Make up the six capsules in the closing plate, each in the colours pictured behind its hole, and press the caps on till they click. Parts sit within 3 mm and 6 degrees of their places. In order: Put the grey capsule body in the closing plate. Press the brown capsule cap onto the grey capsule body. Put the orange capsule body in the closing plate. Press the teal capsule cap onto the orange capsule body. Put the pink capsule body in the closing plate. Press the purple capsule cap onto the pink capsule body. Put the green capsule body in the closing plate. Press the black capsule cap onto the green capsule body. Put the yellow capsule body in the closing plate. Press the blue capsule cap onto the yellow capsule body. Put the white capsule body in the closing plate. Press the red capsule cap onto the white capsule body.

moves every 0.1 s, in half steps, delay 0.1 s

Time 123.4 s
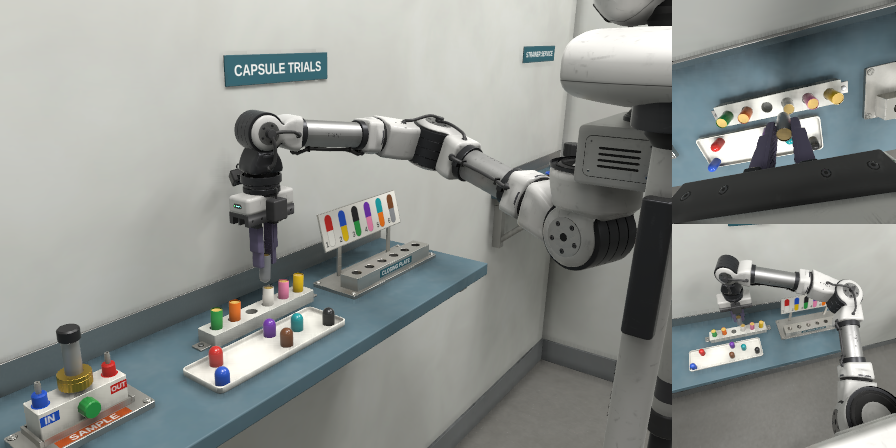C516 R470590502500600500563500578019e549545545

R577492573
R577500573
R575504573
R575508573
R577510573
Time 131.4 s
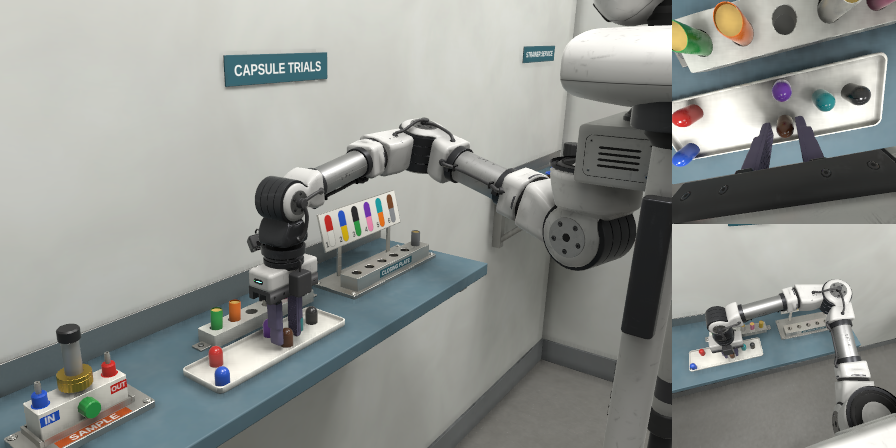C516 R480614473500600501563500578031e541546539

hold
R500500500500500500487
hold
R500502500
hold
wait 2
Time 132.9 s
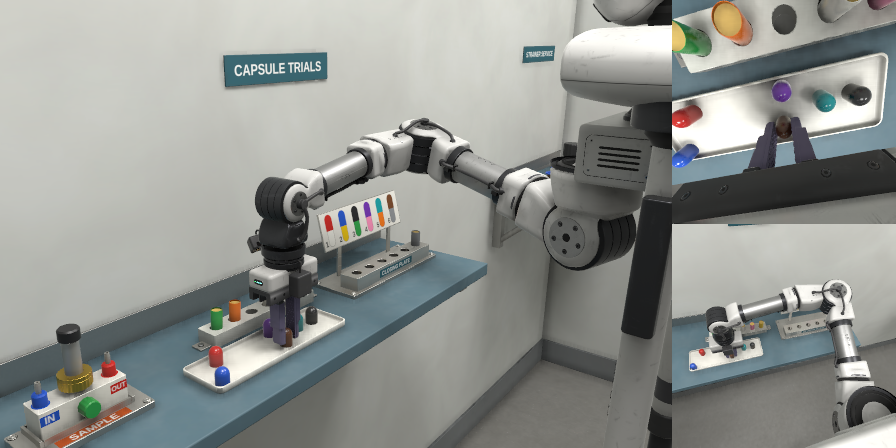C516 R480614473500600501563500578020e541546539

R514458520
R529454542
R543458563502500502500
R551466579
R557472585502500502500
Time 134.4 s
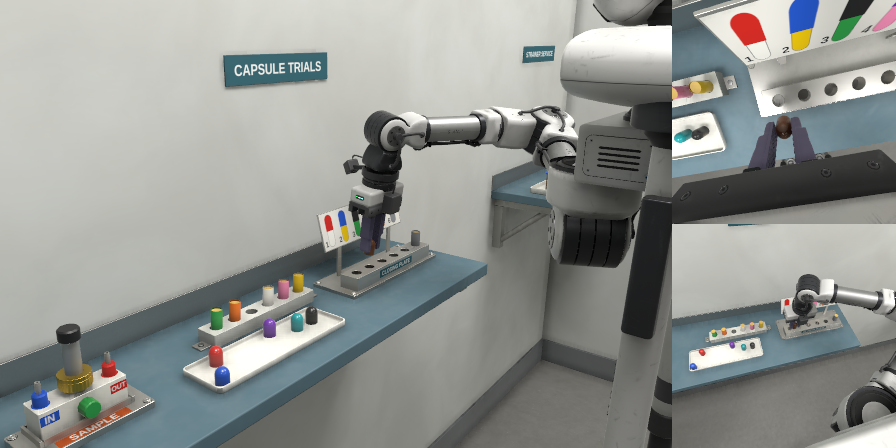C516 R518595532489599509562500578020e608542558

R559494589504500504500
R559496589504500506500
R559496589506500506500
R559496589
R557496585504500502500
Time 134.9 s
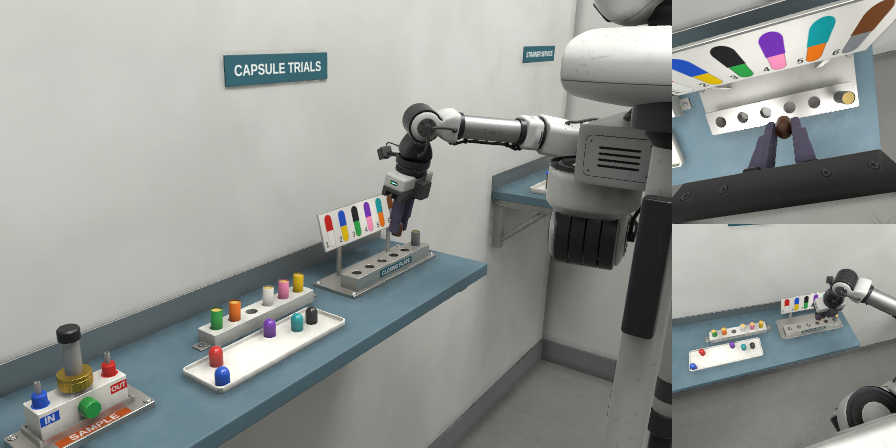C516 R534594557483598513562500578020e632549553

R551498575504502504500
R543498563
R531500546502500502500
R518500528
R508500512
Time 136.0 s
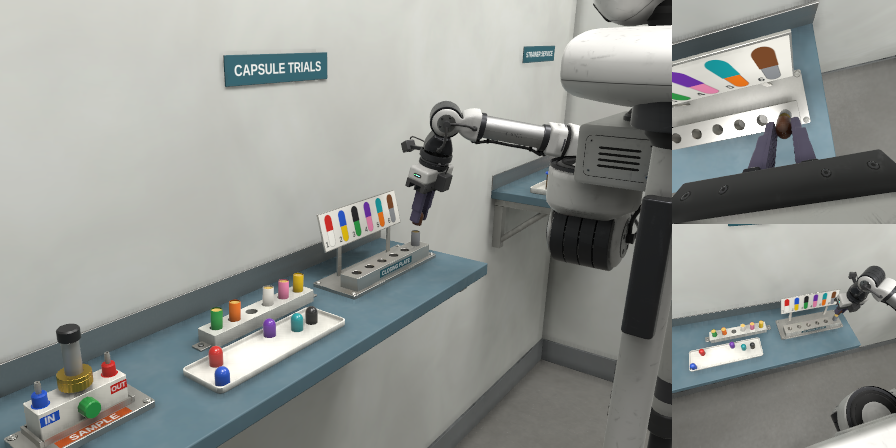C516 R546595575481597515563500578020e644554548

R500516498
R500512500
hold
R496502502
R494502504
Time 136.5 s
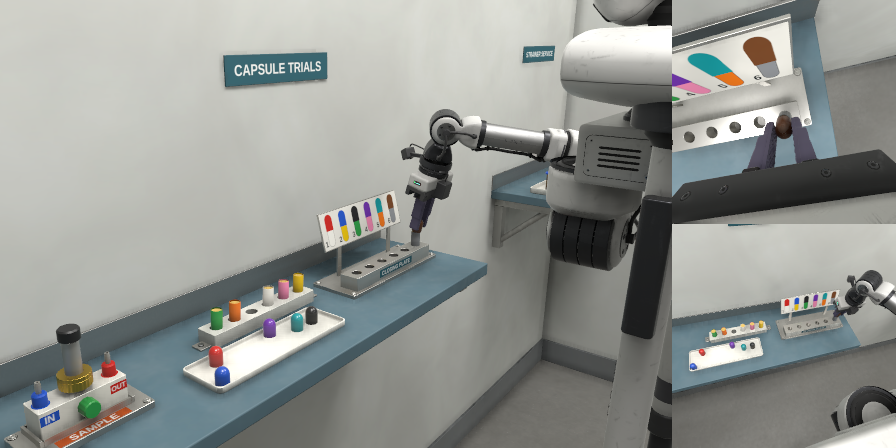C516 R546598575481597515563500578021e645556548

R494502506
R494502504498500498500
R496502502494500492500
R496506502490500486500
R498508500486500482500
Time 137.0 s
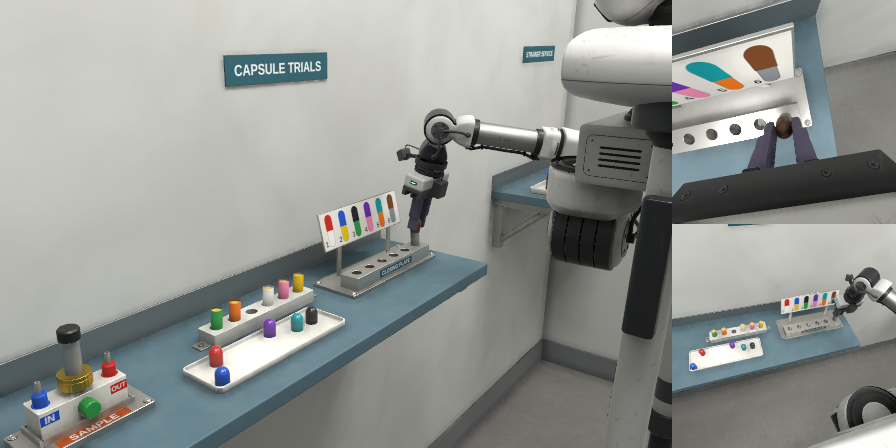C516 R545599575486598512563500578021e642555549

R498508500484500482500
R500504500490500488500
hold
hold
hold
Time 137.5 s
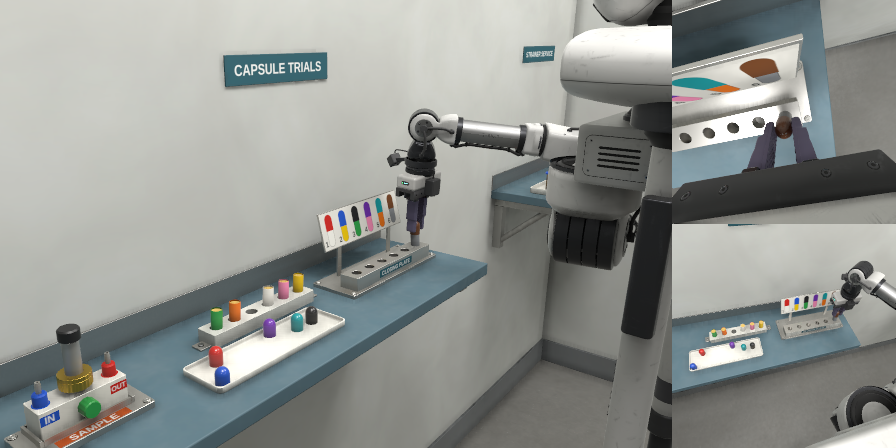C516 R544600575496600504563500578021e635553553

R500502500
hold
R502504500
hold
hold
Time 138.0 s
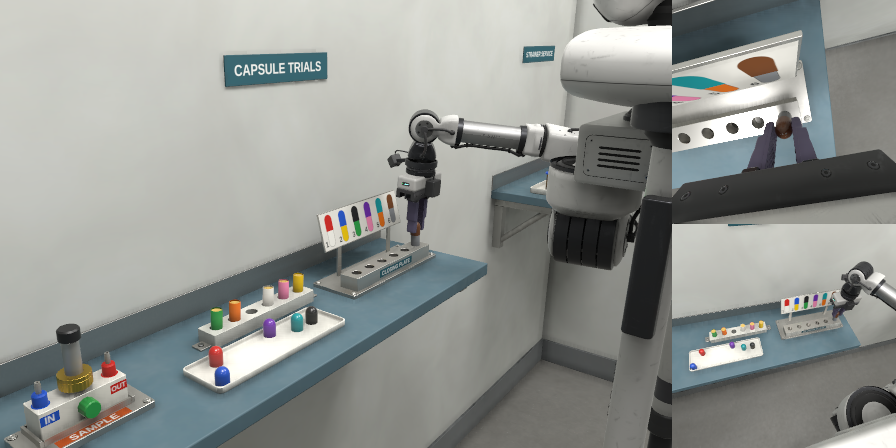C516 R545600575496600504563500578021e635553552

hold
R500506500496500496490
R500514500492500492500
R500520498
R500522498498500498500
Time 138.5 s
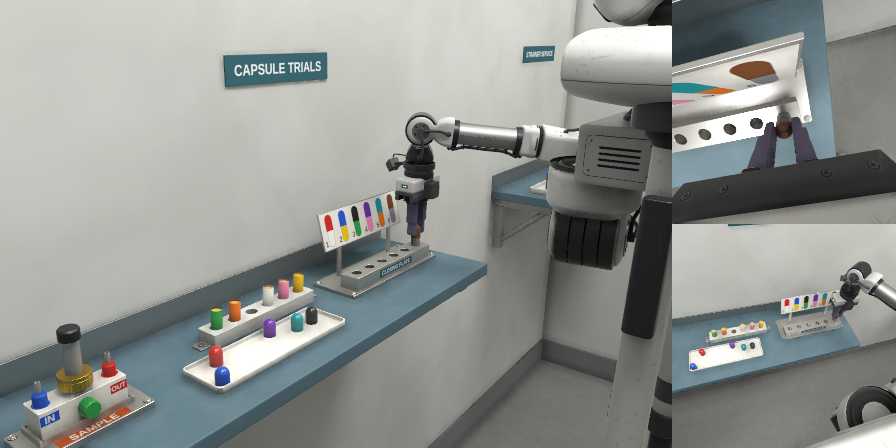C516 R545602576499600500563500578021e633553553

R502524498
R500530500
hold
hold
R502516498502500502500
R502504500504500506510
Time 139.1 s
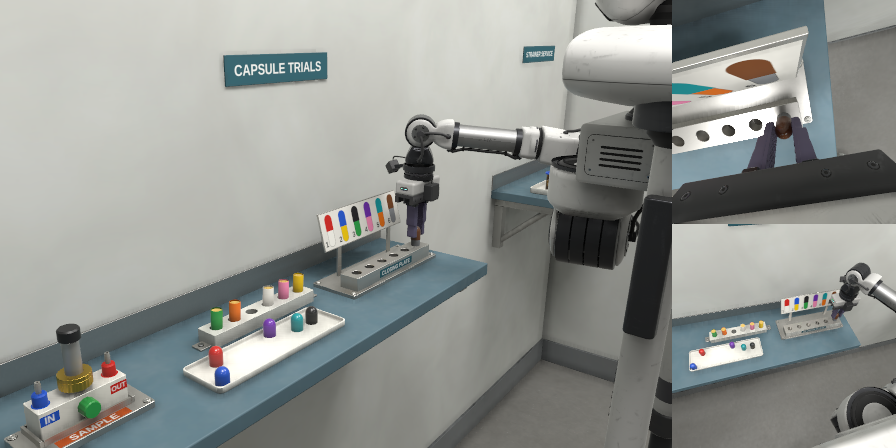C516 R545603575499600501563500578021e633554554

R502502500504500504508
R502502500502500502500
hold
hold
hold
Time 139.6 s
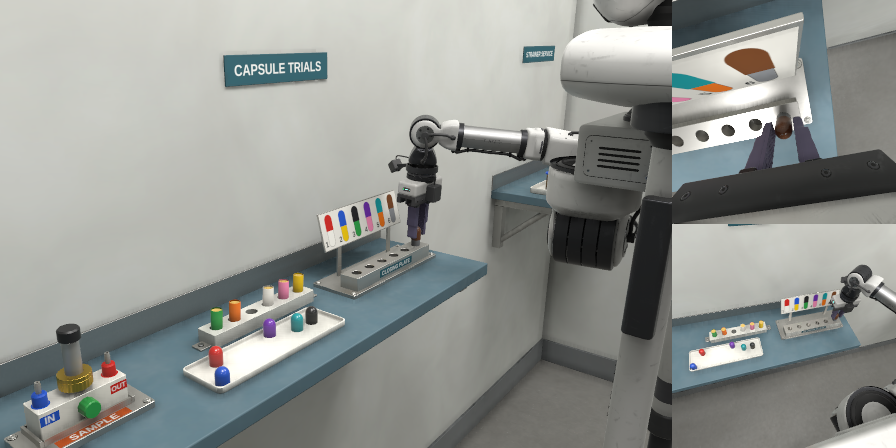C516 R545603575496600504563500578029e636554552

hold
hold
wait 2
R500498500
hold
hold
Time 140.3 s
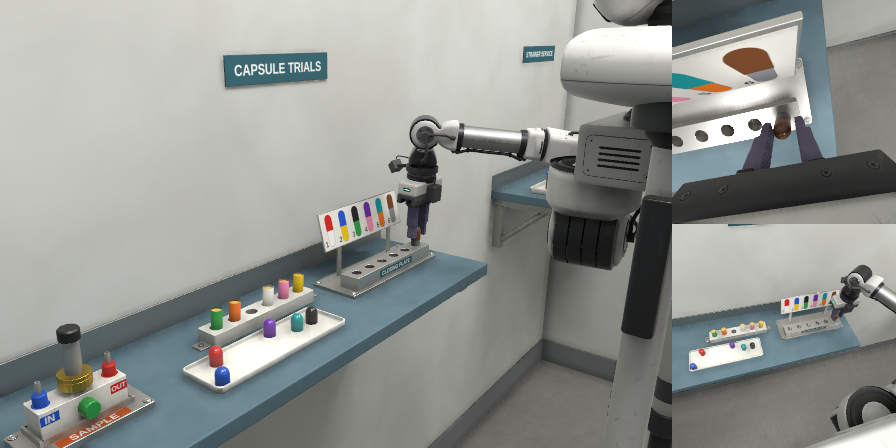C516 R545603575496600504563500578029e636554552

hold
R500484500
R498468498
R494448494
R488438484
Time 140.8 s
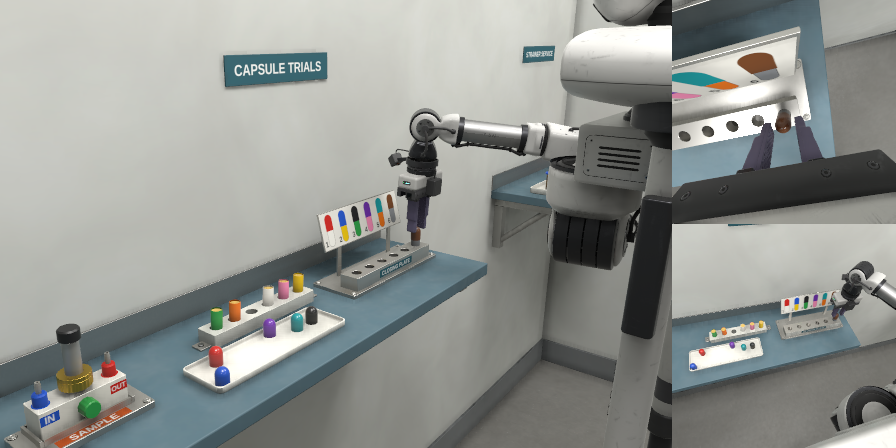C516 R545598575496600504563499578029e635552552

R470446462
R451462443
R437480429
R431494425498500500500
R427502423
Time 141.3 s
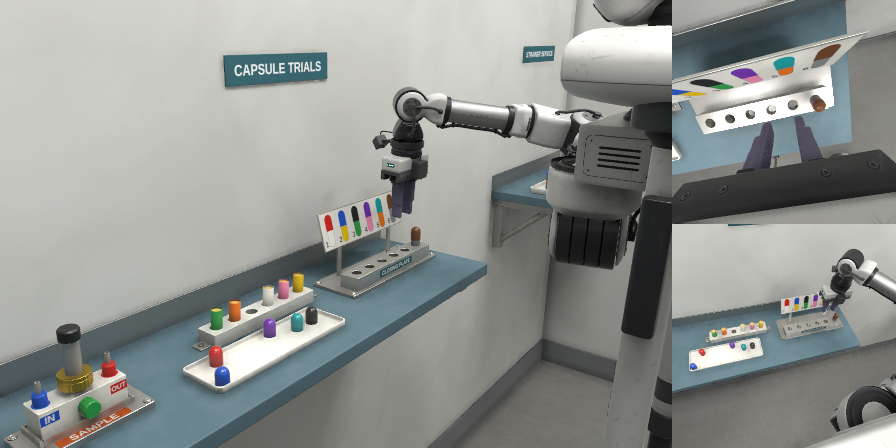C516 R533588561496600504563499578029e627545554

R425506425498500498500
R425508425
R425508425
R425510425498500500500
R423512427
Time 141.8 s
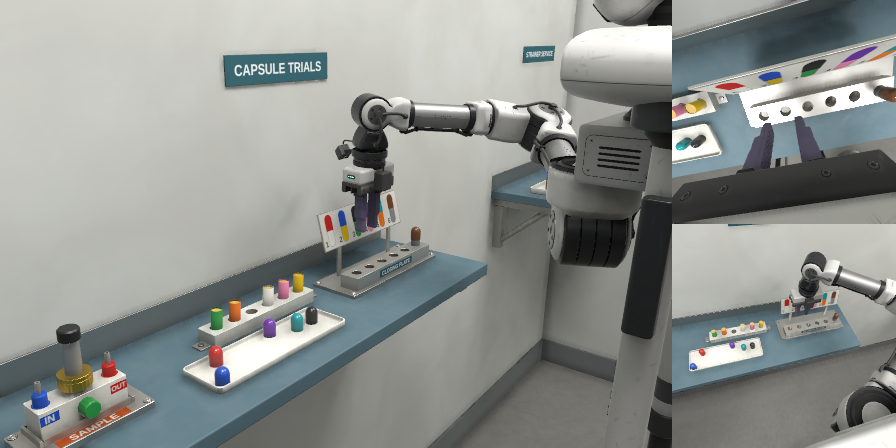C516 R513589540498600503563499578029e606541558

R423512427
R423512427498500500500e406486487
R425512427498500498500e406490483
R425512429
R423514429
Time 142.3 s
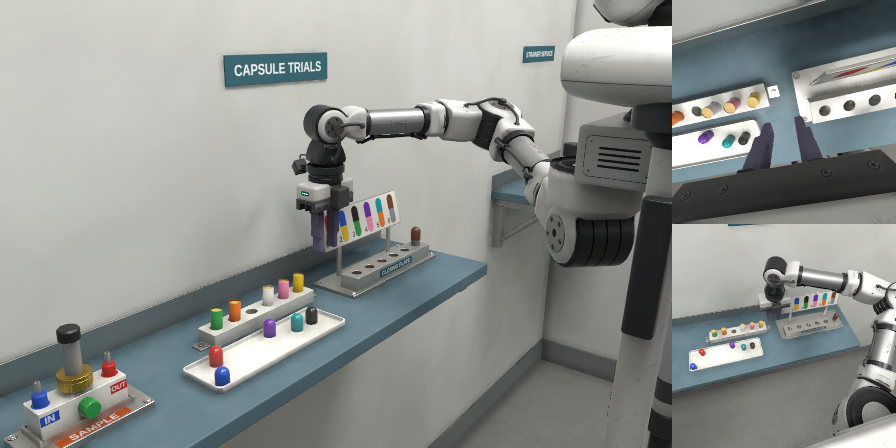C516 R493593520499600502563499577029e580538555

R423514429498498500500
R423514429
R423516429
R423516431500500500500
R425516433
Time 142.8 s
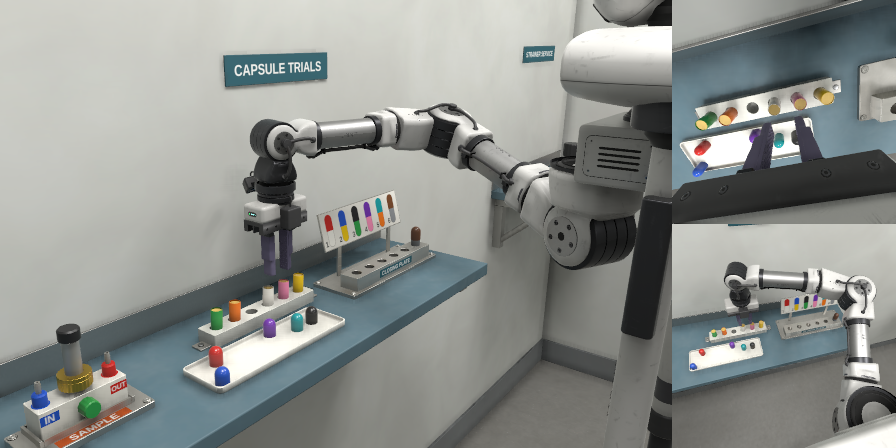C516 R472596501500600501563500578029e554540546

R433516441
R445516451498500500500
R462512466
R478510480
R490506492
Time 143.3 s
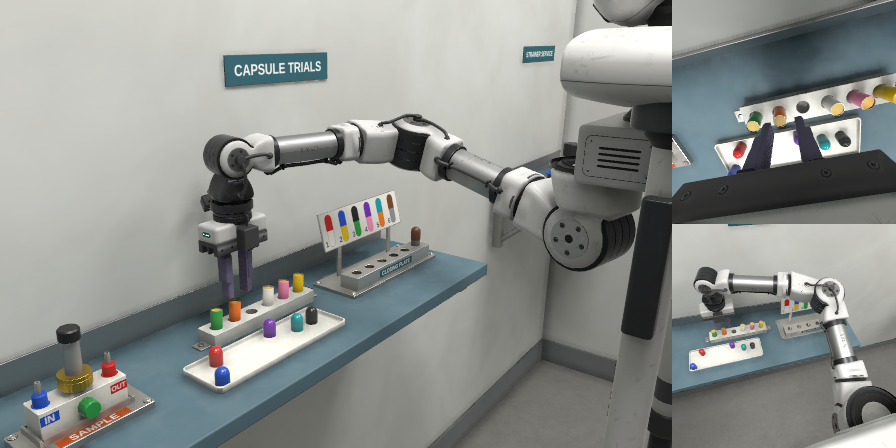C516 R457600488500600500563500578029e536543534

hold
hold
hold
R500506500
R500516502
R500528502
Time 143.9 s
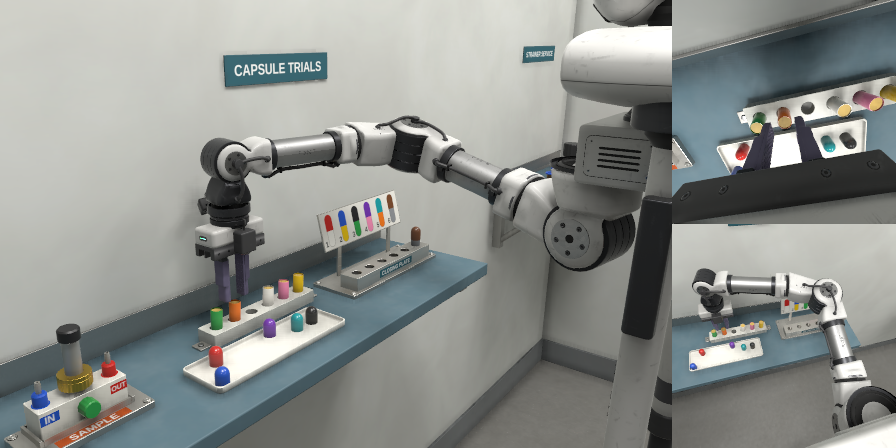C516 R457602487500600500563500578029e535544533

R500532500502502500500
R500526500
R500516500500500500500
R502508500
hold
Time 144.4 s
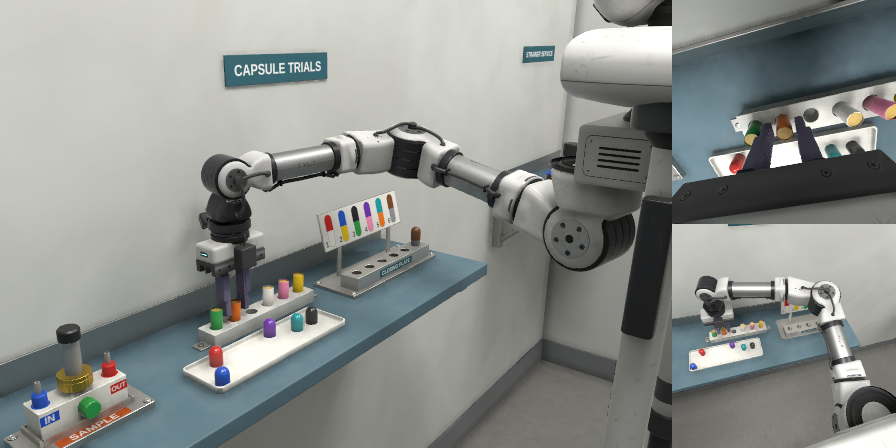C516 R457608487500600500563500578029e534547534

R500500500
R498500500500500500487
hold
hold
hold
hold
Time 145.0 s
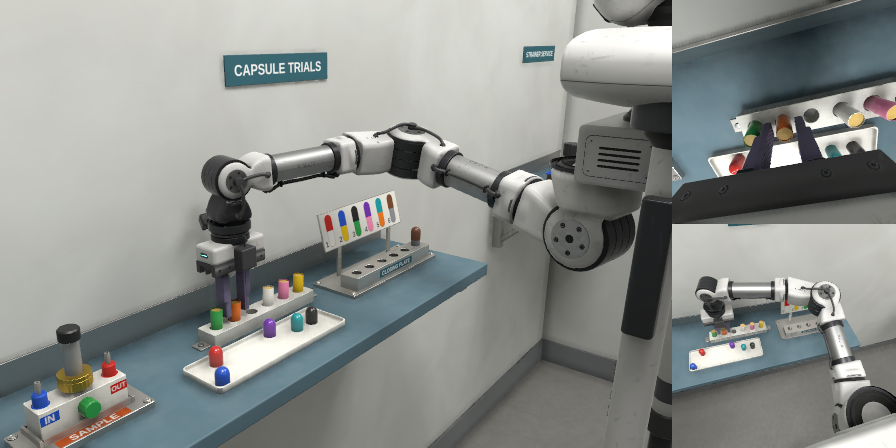C516 R457608487500600500563500578023e534547534

hold
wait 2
R500486500
R502468502
R508446506
R520434514
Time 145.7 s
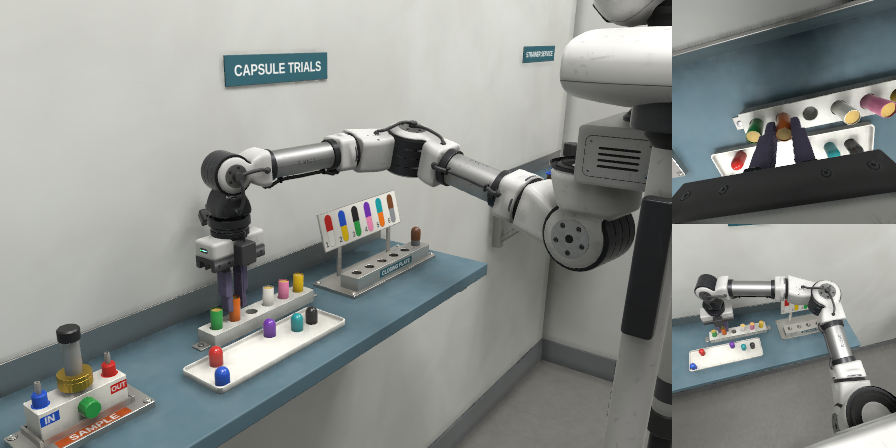C516 R457605487500600500563500578019e535546533

R540440530
R561454547
R573470561
R577482567500500500500
R579490569e591488549
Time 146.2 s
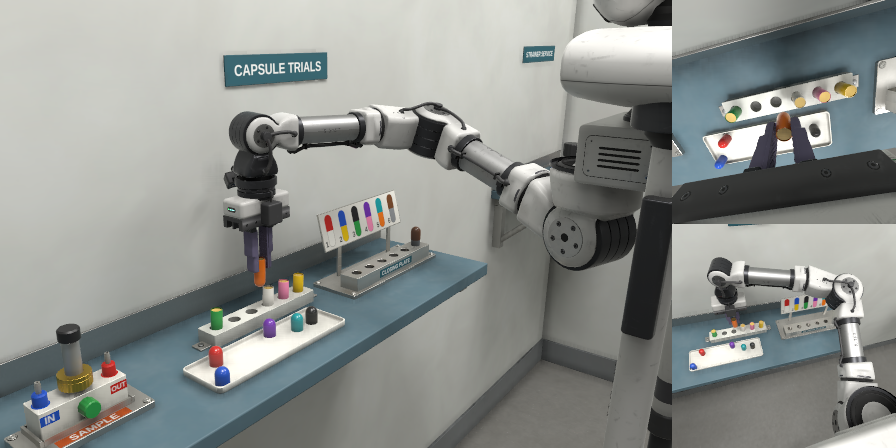C516 R469591497500600501563500578019e548539542

R579494571e593492543
R577498573e594498539
R575502573
R575502573
R575502573
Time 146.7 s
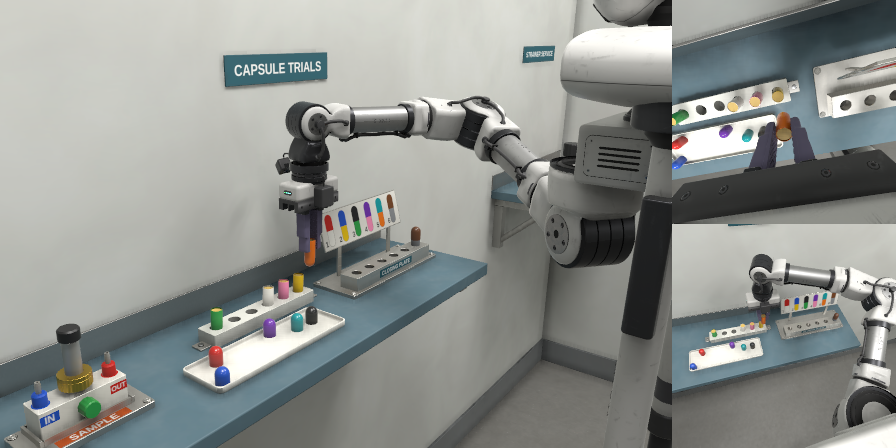C516 R490590517500600500563500578019e573537553

R575504573
R575506573
R575506575
R573506575
R573506575
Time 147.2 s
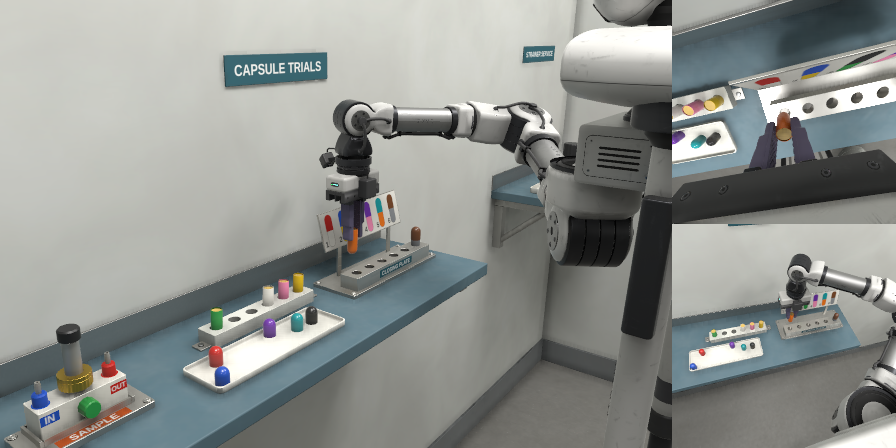C516 R510591537500600500563500578019e599541558

R573508575
R573510575e576512489
R569510573
R561510565
R551510555
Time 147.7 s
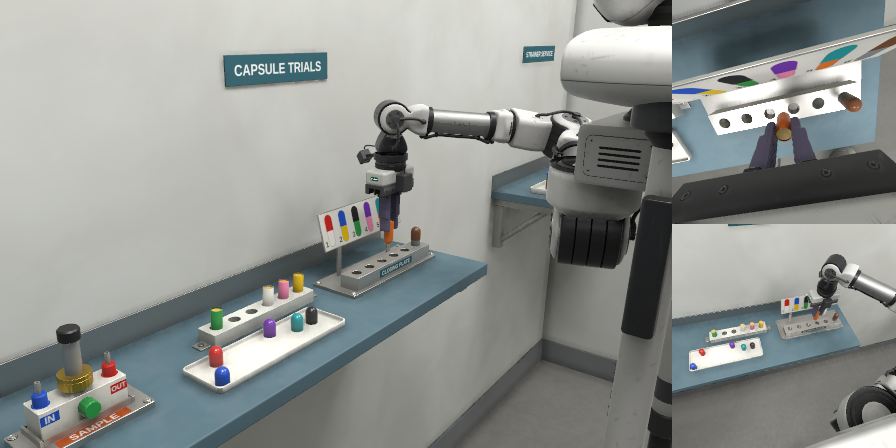C516 R530594557500600500563500578019e620546556

R534510538
R520510522
R508506510
hold
hold
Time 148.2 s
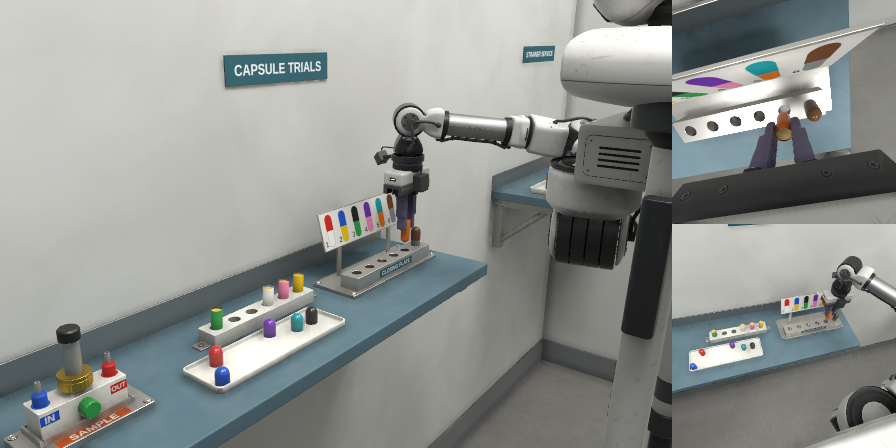C516 R538596567500600500563500578019e627549555

R500510498498500498500
R500522500
R500534500498500498500
R500538500
R500532500
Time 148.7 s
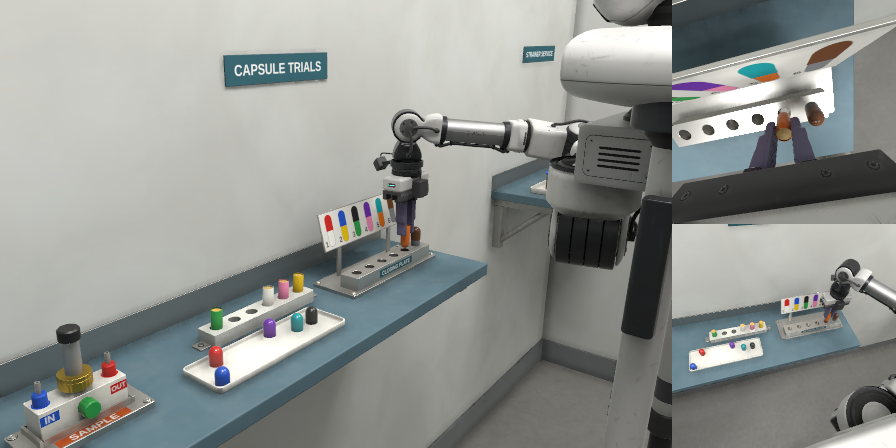C516 R538600567502600499563500578019e627551555

R500522500500500500508
hold
R500504500
hold
R500500500
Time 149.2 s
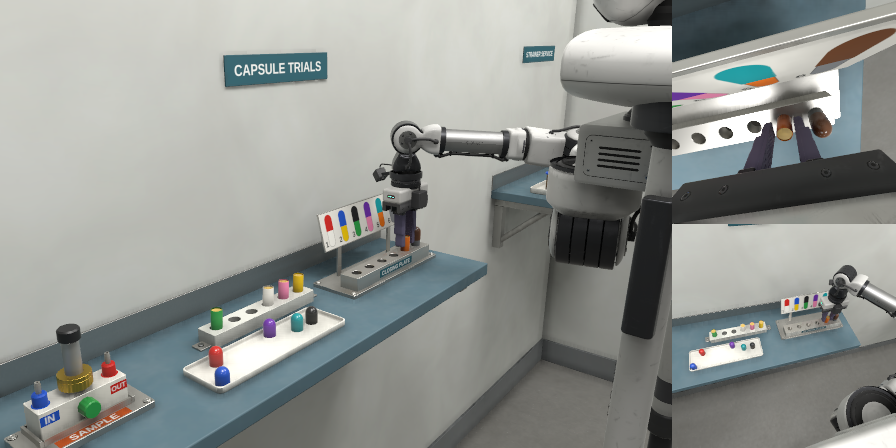C516 R538605567502600499563500578027e627553556

hold
hold
R500486500
R500470500500500500504
R498450494
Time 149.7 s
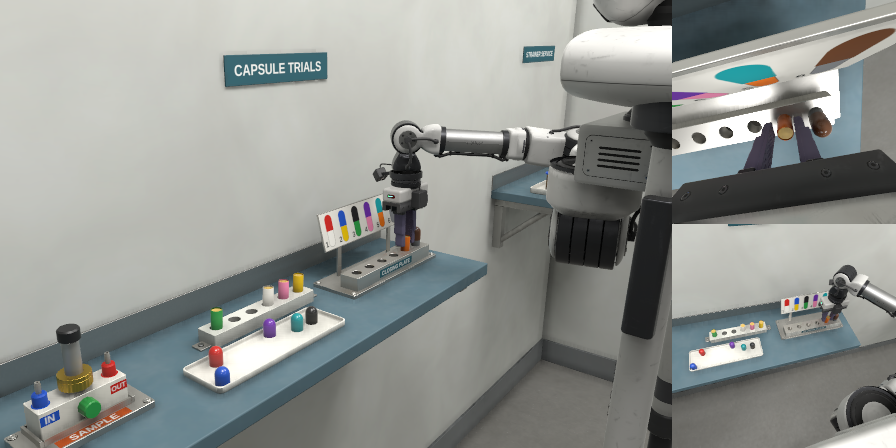C516 R538604567502600499563500578027e627553556

R494438484500498500500
R482448462500494500500
R467466440500490500500
R455486423500486500500
R447498415500484500500
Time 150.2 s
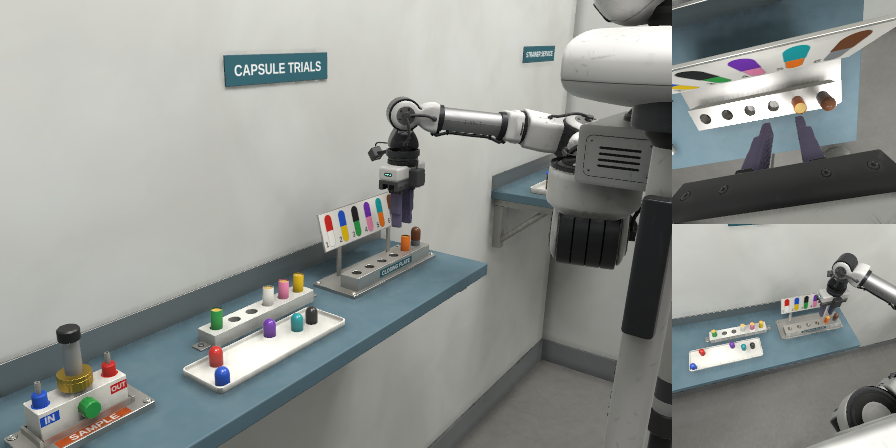C516 R534592559502600499560500580031e623546555

R445508415500482500500
R443512417500480500500
R441514417500476502500e430492509
R441516415500476502500
R441516417500476500500
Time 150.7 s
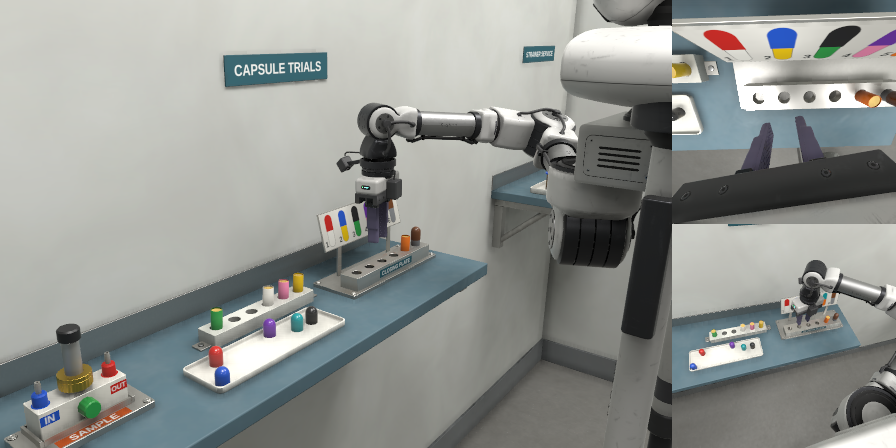C516 R519594536502600500544499590031e606544558

R441518419500474500500
R439518419498474502500
R439518419498476502500
R439520419500476502500
R439520419500478502500
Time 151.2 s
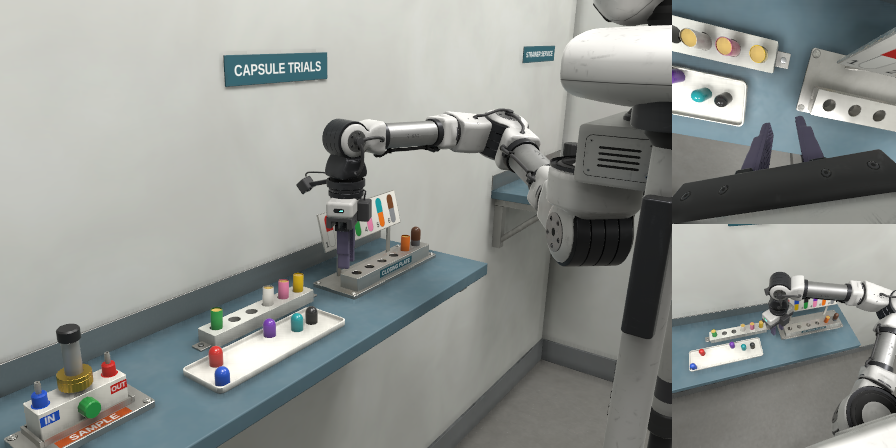C516 R503598513501600500522500598031e582544558

R439520421500480500500
R441520425500482500500
R447520433500484502500
R457518445500486502500
R472514464
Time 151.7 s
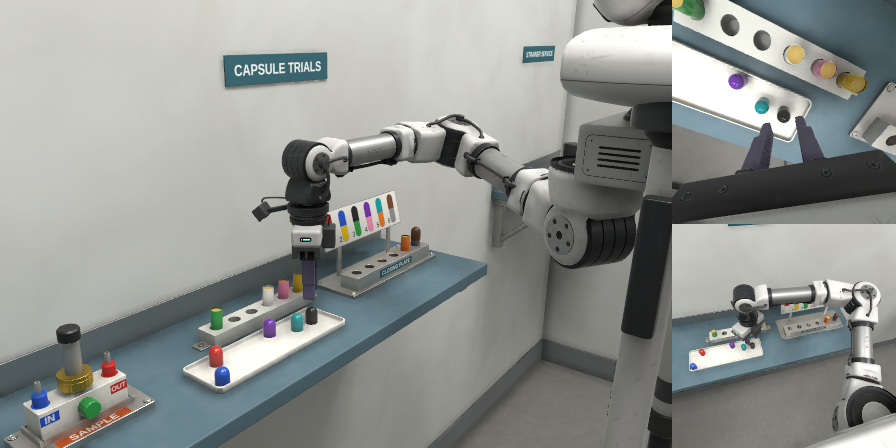C516 R488604492501600501504499600031e557546550

R482510480498496500500
R492506490
R498502498500498502500
hold
R500500500500500500500
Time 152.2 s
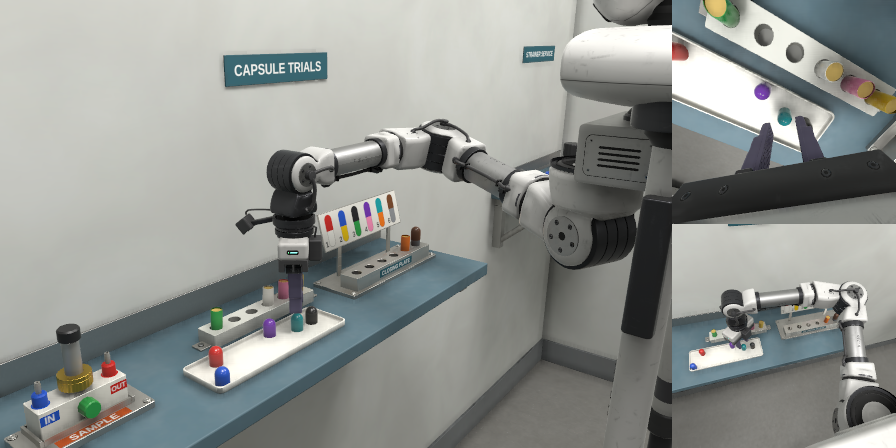C516 R483606487500600500499500600031e551548547

R500502500
R500508500
R500518500
R500528498
R500534500
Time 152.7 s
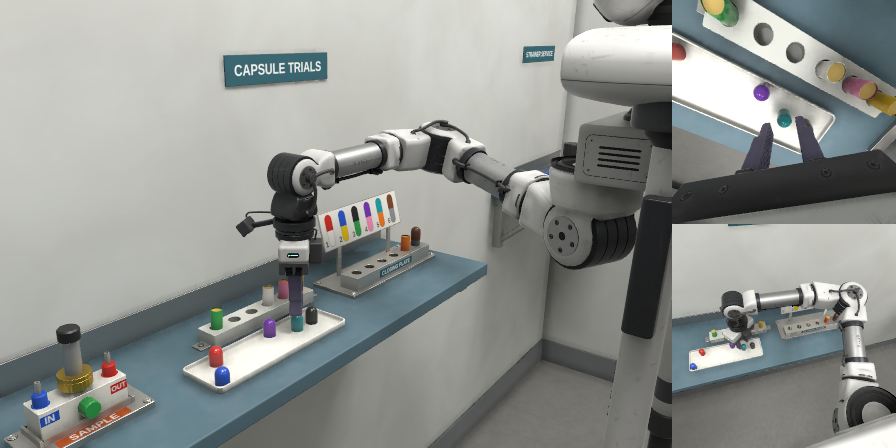C516 R483608487500600500499500600031e551549547

R500528500
R500518500
R500508500
hold
R500500500
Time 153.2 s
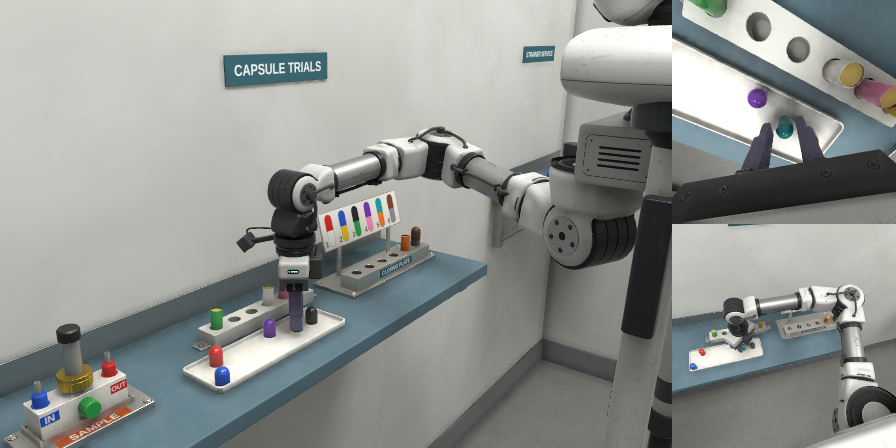C516 R483614487500600500499500600031e550551547

R500500500500500500487
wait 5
R500500500500500500496
hold
hold
R500486500
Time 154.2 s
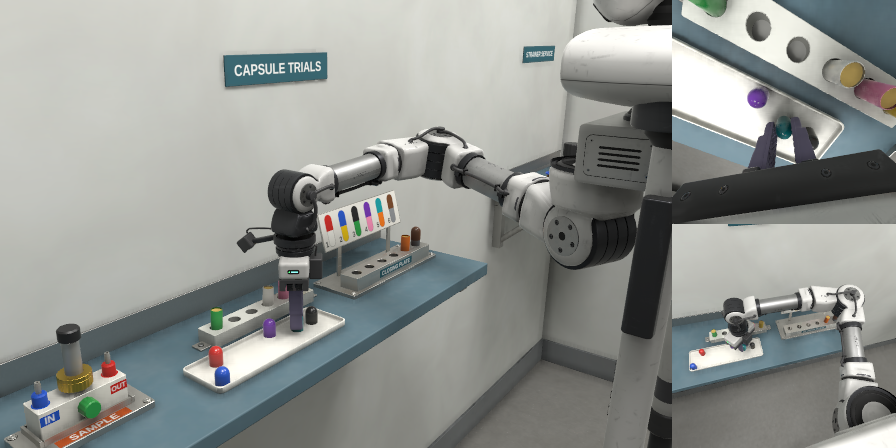C516 R483614487500600500499500600020e550551547

R500468500
R506442504500502500500
R512424512500504502500
R526422528500508502500
R543434543500512504500
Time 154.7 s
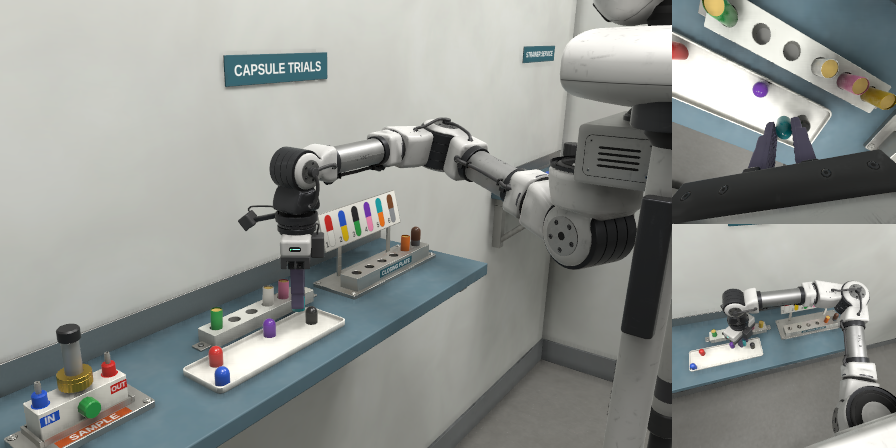C516 R484603488499600500500500600020e553546548

R555456561500514504500
R561472573500516504500
R561486579500518506500
R561494581502522508500e608500525
R559498583502524508500e608502517
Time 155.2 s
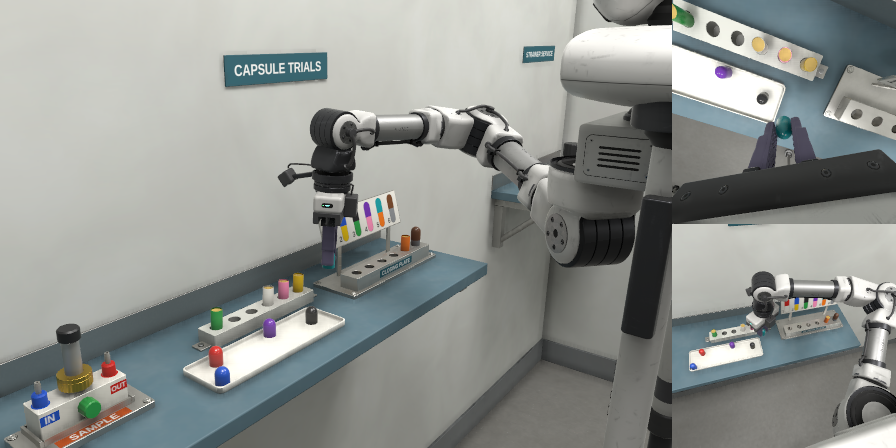C516 R499592504495600500514500599020e576542556

R557500585502524506500e604506511
R557502585502524506500
R557504585504524508500
R557506585504524508500
R555504585504524506500
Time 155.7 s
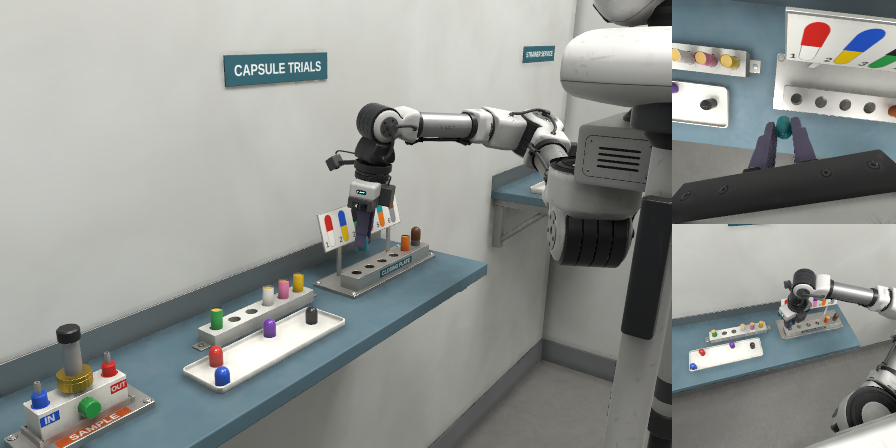C516 R514592528488599504536500593020e605545559

R555504587504524506500
R557504587504522506500
R557504587504520506500
R555504583504518504500
R547502573504514504500
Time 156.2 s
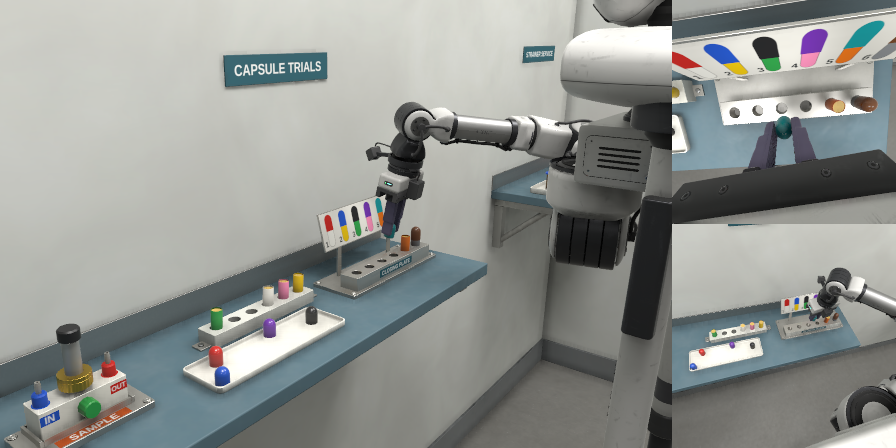C516 R529593551483598511554501584020e629550555

R539502560504512504500
R529502542502510502500
R518500524
R508500512502502500500
hold
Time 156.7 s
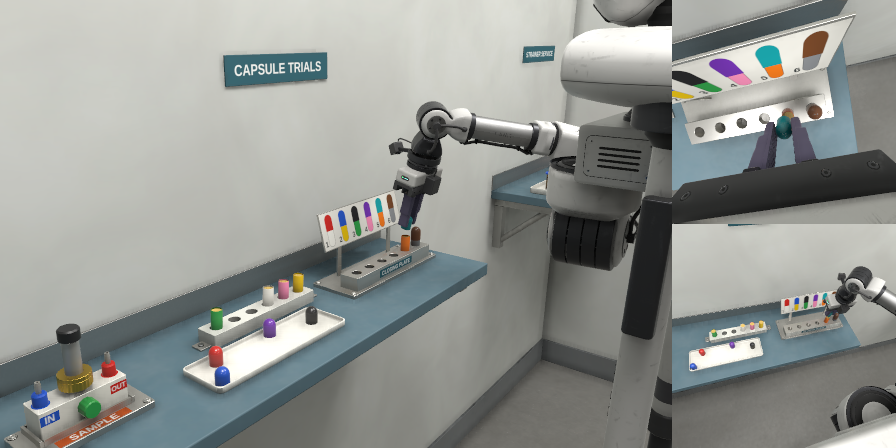C516 R539593566482597514563500578020e639553551

hold
hold
R500510500
R502518500
R502520500498500500500
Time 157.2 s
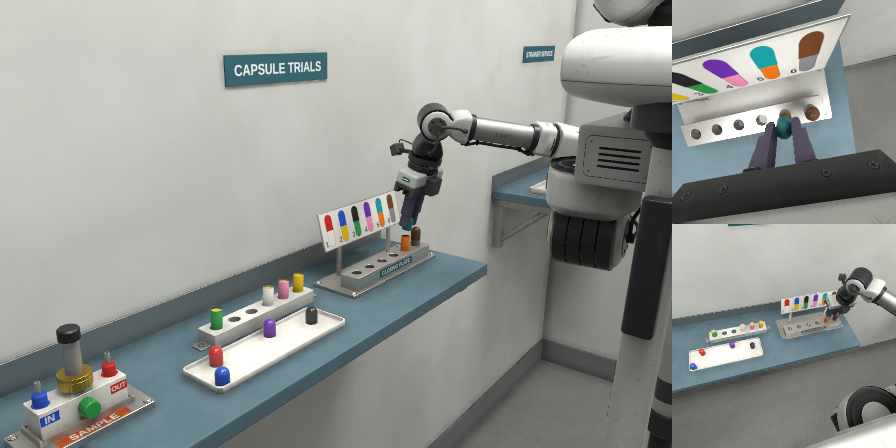C516 R539595566482597515563500578020e639554551

R500518500
R500512500
R500506500
R496502502
R494502504
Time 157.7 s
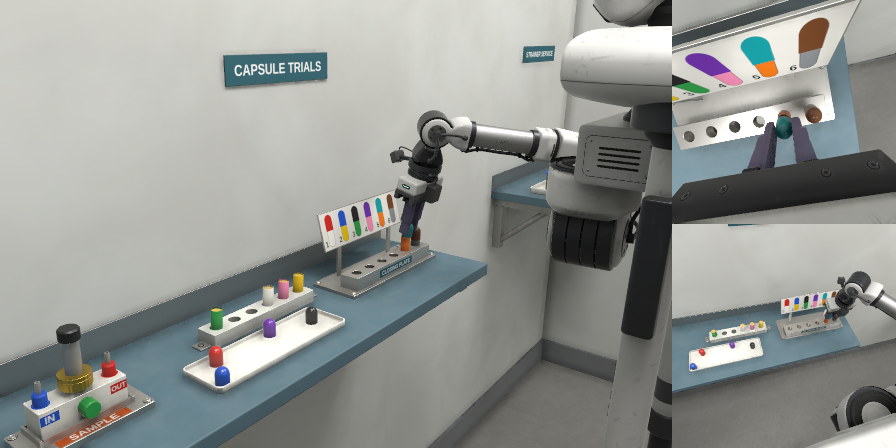C516 R539598566482597514563500578021e639556551

R494502506
R494502506500500498500
R496502502494500492500
R496506502488500486500
R498508500486500482500
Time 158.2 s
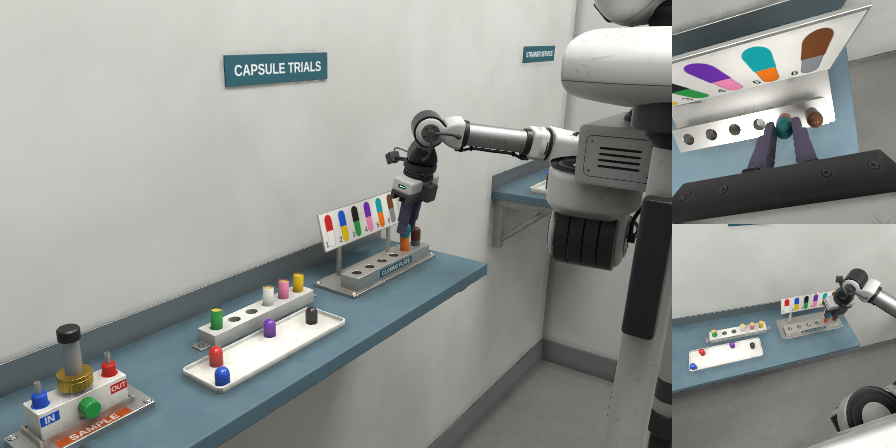C516 R538599567486598511563500578021e637555552

R500508498486500482500
R500506498490500488500
hold
hold
hold
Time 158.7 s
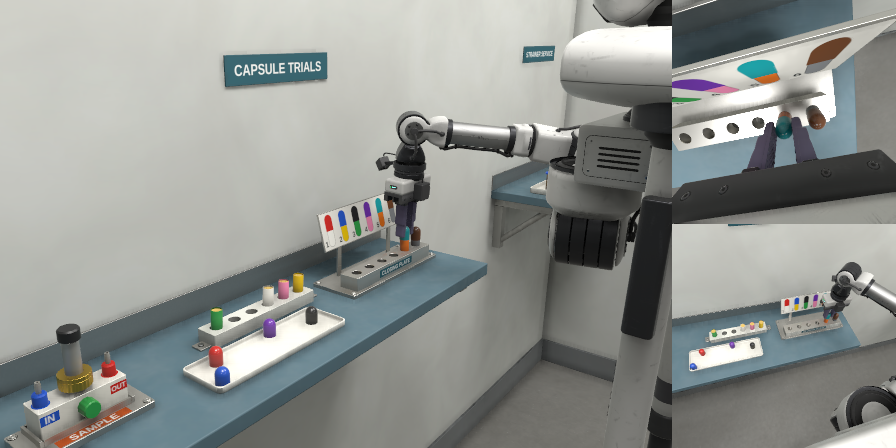C516 R538600567496600503563500578021e629553555

R500506498496500496490
R502514498492500492500
R500522498
R500522498
R502522498500498498500
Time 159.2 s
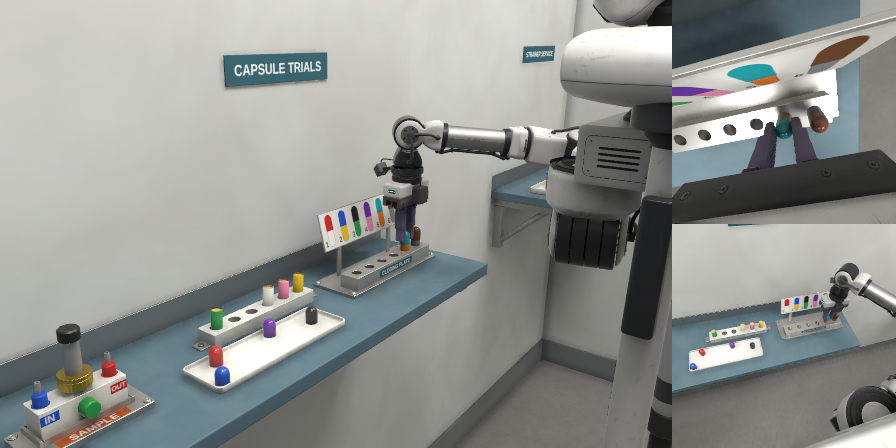C516 R538603567500600500563500578021e628554556

R500526498
R500528498
hold
hold
R502514498500500502500
R502502498500500504510
